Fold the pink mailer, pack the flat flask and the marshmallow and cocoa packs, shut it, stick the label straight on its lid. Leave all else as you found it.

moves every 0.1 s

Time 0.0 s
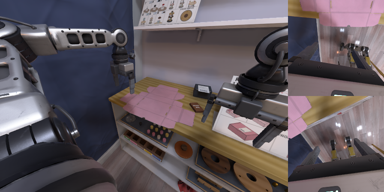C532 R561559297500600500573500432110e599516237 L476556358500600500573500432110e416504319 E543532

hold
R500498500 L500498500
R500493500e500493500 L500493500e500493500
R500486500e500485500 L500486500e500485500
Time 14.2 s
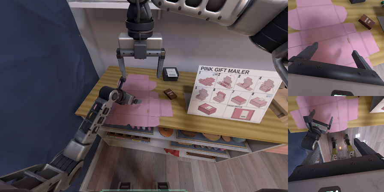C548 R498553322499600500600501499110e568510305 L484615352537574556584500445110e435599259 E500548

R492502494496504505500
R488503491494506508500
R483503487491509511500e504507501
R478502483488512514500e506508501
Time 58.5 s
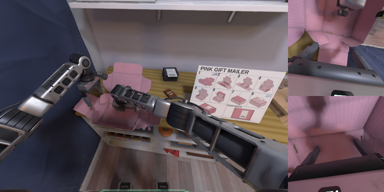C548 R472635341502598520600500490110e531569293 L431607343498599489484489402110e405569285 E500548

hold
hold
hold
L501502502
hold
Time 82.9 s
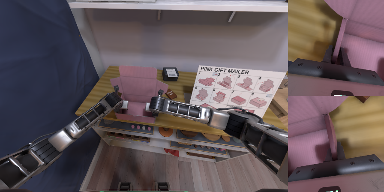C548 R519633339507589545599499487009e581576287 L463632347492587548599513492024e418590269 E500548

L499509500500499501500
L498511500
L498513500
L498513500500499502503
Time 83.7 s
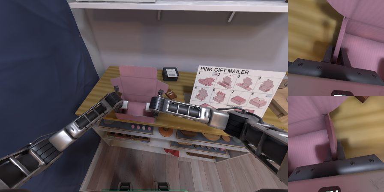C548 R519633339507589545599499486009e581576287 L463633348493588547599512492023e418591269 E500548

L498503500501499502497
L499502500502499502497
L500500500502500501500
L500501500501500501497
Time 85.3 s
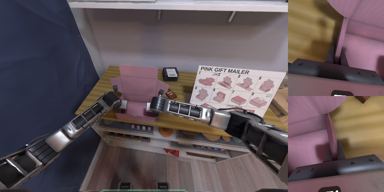C548 R520633339506589545599500487009e582576286 L463632347498589547599508490014e416590268 E500548

hold
R500500500500500500521 L499501500500498503517
hold
L499501501
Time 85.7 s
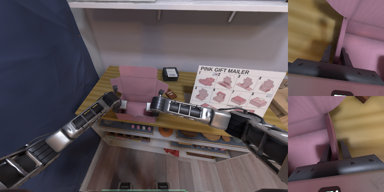C548 R520633339506589545599500487030e582576286 L463633347497589546599509490030e416590268 E500548

hold
R500499499 L500499500501499501500
R499487493500501499500 L500487493502498504500
R497472485 L502471484
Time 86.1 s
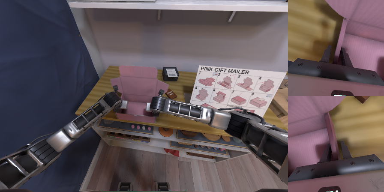C548 R519631338507589545599499487030e582576286 L463631346493588548599512492030e417590268 E500548

R495463480 L504456476497497497500
R495463478499501500500 L505449471492496490500
R499464481495505501500e500491507 L500454462485495482500
R504466485491508503500 L492464452478493473500e481497486
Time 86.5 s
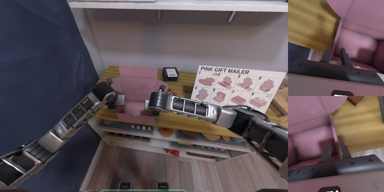C548 R518616330508590542599499484030e583573288 L464611333502593538600499497030e414590267 E500548

R508473492486513505500 L486477443474492468500e463491474
R510483497482518507500e499493506 L485487440473492468500e449482462
R510490500479521508500e502485509 L489493457481494478500e461483469
R509492500479521508500e507477512 L496496482491497490500e483491486
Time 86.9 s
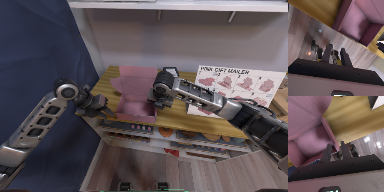C548 R522607327506598518592502461030e584568291 L458605312538592508591461514030e398584255 E500548

R507494501486514505500e506481509
hold
R500500499499501500500
hold
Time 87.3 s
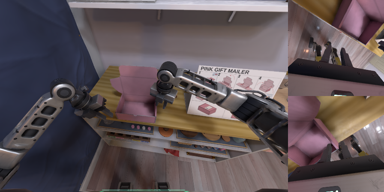C548 R523605327503600505586500449030e586564293 L458604311540591506590459515030e397584254 E500548

hold
B500500502
B500500507
B500500514
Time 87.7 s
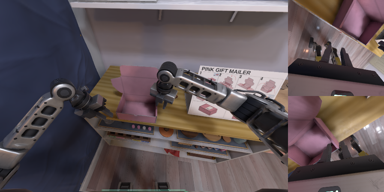C548 R523605327503600505586500449030e585564293 L458604311540591506590460515030e397584254 E500548

B500500521
R499500500 B500500527
L499500500 B500500533
B500500538
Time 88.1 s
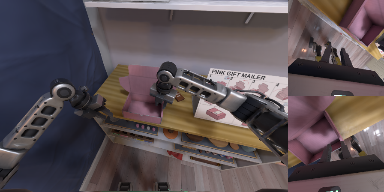C548 R523605327503600505586500449030e586564292 L458604311540591506590459515030e398584256 E500548

B500500544
B500500550
R499500500 B500500555
B500500559
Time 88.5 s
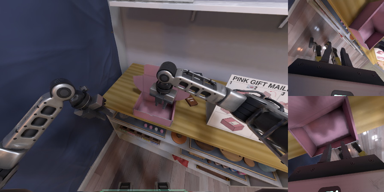C548 R523605327503600505586500449030e587564292 L458604311540591506590459515030e398584256 E500548

L500500499 B500500564
B500500569
B500500573
L499500500 B500500575
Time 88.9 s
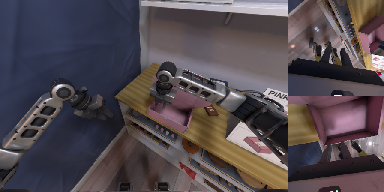C548 R523605327503600505586500449030e587564291 L458604311540591506590459515030e398584257 E500548

B500500578
B500500581
B500500584
B500500585
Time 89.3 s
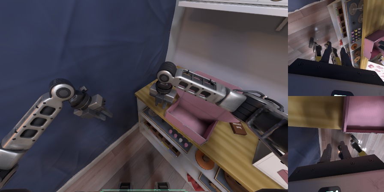C548 R523605327503600505586500449030e585564293 L458604311540591506590459515030e397584254 E500548

B500500586
B500500587
B500500587
R499500500 B500500587
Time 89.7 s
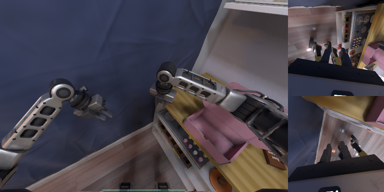C548 R523605327503600505586500449030e587564291 L458604311540591506590459515030e398584257 E500548

B500500586
B500500585
B500500584
B500500582
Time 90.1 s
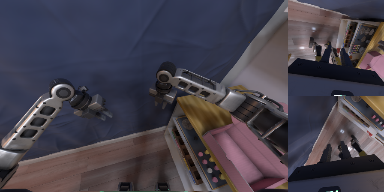C548 R523606327503600505586500449030e587564291 L458604311540591506590459515030e398584257 E500548

B500500579
R501500500 B500500575
B500500572
B500500569
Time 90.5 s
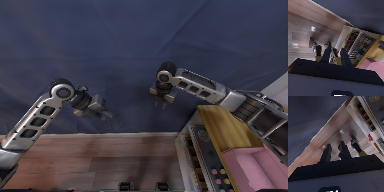C548 R523606327503600505586500449030e585564294 L458604311540591506590459515030e397584254 E500548

B500500565
B500500560
B500500555
L501500500 B500500549
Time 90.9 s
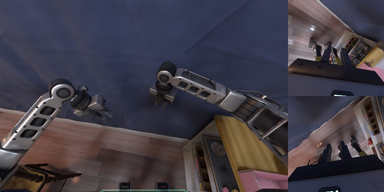C548 R523606327503600505586500449030e586564292 L458604311540591506590459515030e397584256 E500548

B500500544
B500500539
R501500500 B500500533
B500500527
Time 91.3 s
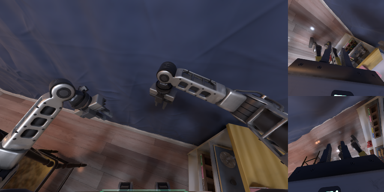C548 R523606327503600505586500449030e586564293 L458604311540591506590459515030e397584255 E500548

B500500521
B500500514
L501500501 B500500508
R501500500
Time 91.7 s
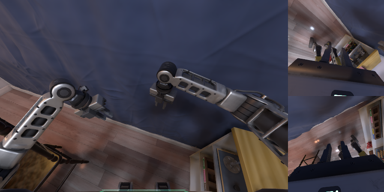C548 R523606327503600505586500449030e585564293 L458604311540591506590459515030e397584254 E500548

hold
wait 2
E499500
E486499
E460497
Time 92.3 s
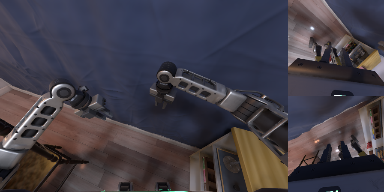C548 R522606328503600505587500450030e585564294 L457604310540591507590459516030e397584253 E499548

E426495
E393493
E369492
E356491
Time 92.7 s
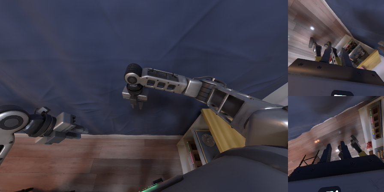C546 R485606328501600505599500486030e555564321 L431605288535591521577459549030e396584213 E477547

E357491
E371492
E398493
E433495
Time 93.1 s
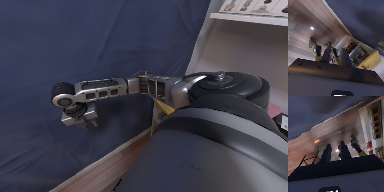C544 R435607305498600505591500541030e498565336 L411605242518591536539459583030e423585159 E445545

hold
hold
hold
hold
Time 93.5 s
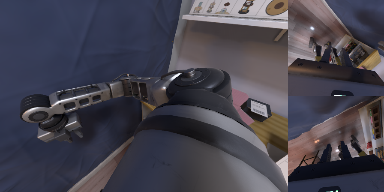C544 R427607296497600505585500552030e486565335 L411605231513591538529459587030e432585150 E438544

hold
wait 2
B497500498
B489500494
B479500488
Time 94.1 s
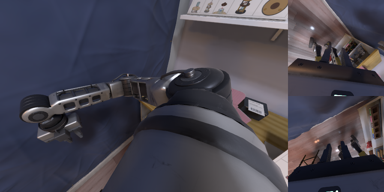C544 R427607296497600505585500552030e486565335 L411606231513591538529460587030e433585150 E438544

B468501482
B459501476
R501499500 B451501471
B444501468
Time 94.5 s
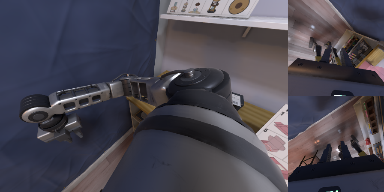C544 R427607296497600505585500552030e486565335 L411606231513591538529459587030e432585150 E438544

B438502465
L501500500 B434502462
B432503460
B431503460
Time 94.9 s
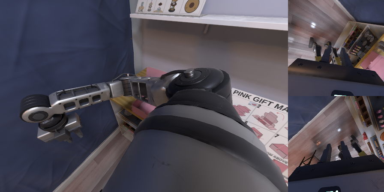C544 R427607296497600505585500552030e486565335 L411606231513591538529460587030e432585150 E438544

B431503460
R500500500 B433502461
B437502463
B442502466
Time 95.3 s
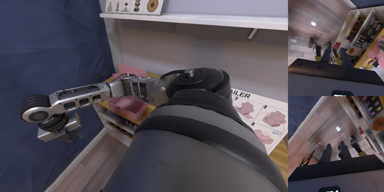C544 R427607296497600505585500552030e486565335 L411605231513591538529460587030e432585150 E438544

L499500500 B448502470
B455501474
B463501479
R499501500 B473500484
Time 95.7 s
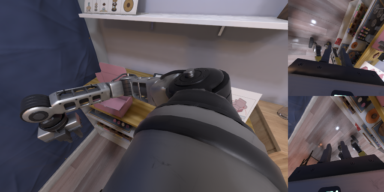C544 R427607296497600505585500552030e484565336 L411605231513591538529460587030e431585151 E438544

B484500490
L499501500 B494500496
hold
hold
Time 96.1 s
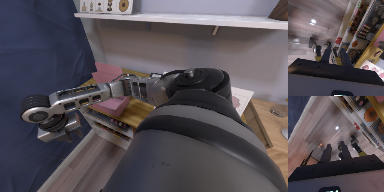C544 R427607296497600505585500552030e486565335 L411606231513591538529459587030e432585150 E438544

hold
hold
R516495513499500500500
R532491526498499500500
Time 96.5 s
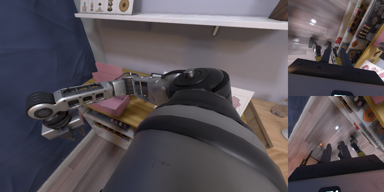C544 R429606298497600504585500552030e488565337 L411606231513591538529459587030e432585151 E438544

R542489534497499499500
R542488535497500499500
R542488536497500499500
R544488537497499499500
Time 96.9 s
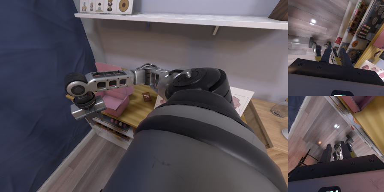C544 R449601314498600499585502553030e509561348 L411606231513591538529459587030e432585150 E438544

R546488539497499499500
R546489540497499499500
R546490542496499498500
R546490544
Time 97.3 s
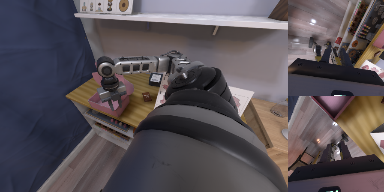C544 R469596332499600494584504554030e536549353 L411606231513591538529459587030e432585150 E438544

R546491546497500498500
R546492547497499498500
R546494549497499498500
R545496550498499498500
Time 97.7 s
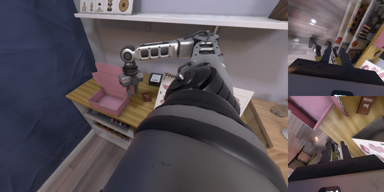C544 R488593352501599490584505555030e557530348 L411606231513591538529459587030e432585150 E438544

R544498551498499498500e524474486
R544499552497499498500e515485490
R544501552497499498500
R544504551497499498500
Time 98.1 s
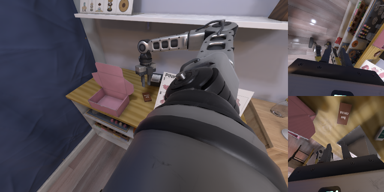C544 R507593373504599485583505555030e564522344 L411606231513591538529459587030e432585150 E438544

R545506548497499497500
R547508545498499497500
R550511540498498498500
R553514534
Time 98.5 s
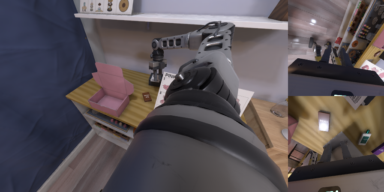C544 R528596392506598481582506556030e563523344 L411606231513591538529459587030e432585150 E438544

R555517524500500499500
R557519515502501499540
R557519505504502500540
R556519497505504500540
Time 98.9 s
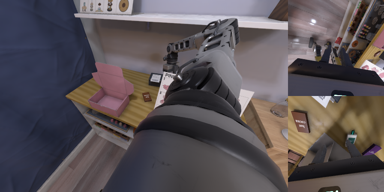C544 R552604396506599484584504554072e565521343 L411606231513591538529459587030e432585150 E438544

R553519491506505501526
R551520488506505501500
R548519487507505501500
R544517487507505501500
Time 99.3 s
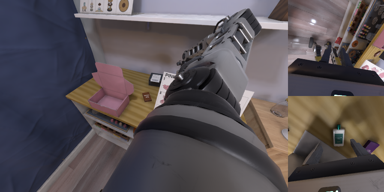C544 R573613391503600493588500548089e571516337 L411606231513591538529459587030e432585150 E438544

R527510491
R510504496501501500500
hold
hold
